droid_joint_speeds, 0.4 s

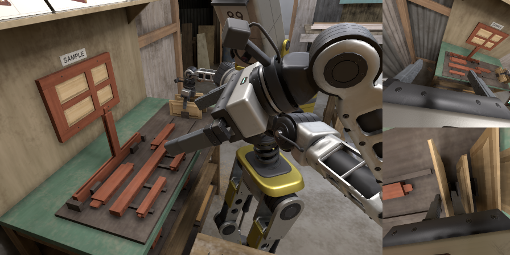R joints 121 139 -111 99 -112 82 -2, 129 -642 914, 17 -11 -98, -57 -82 -1, 26. L joints 7 90 50 110 -57 85 3, 344 328 1363, 65 -55 -52, -59 -80 10, 110. Torso joints 467. Base. Camera 423 644 1548, -21 -83 -51, -96 27 -5

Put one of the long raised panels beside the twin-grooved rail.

[-0.04, -0.01, 0.05, 0.02, 0.03, 0.03, 0.02, 1.00, 0.00, 0.00, 0.00, 0.00, 0.00, 0.00, 0.00, 0.00, 0.000, 0.000, 0.000, 0.000]
